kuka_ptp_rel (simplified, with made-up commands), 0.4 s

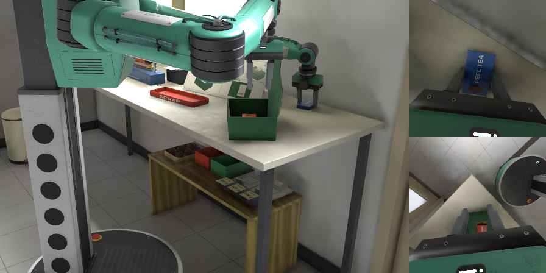R joints 83 39 -77 113 -91 100 -21, 519 -140 212, -1 1 -100, -100 -8 0, 40. L joints 72 32 -80 54 66 -78 80, 778 367 18, 11 17 -98, 84 -55 0, 54. Torso joints 633. Base. Camera 384 -1278 483, -1 94 -35, 100 1 0

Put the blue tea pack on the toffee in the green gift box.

R: PTP_REL {A1 0.07, A2 0.02, A3 0.05, A4 0.08, A5 0.07, A6 0.06, A7 0.07}
L: PTP_REL {A1 4.07, A2 2.59, A3 -0.67, A4 5.20, A5 1.99, A6 -4.37, A7 1.62}
L: GRIP(51.5)
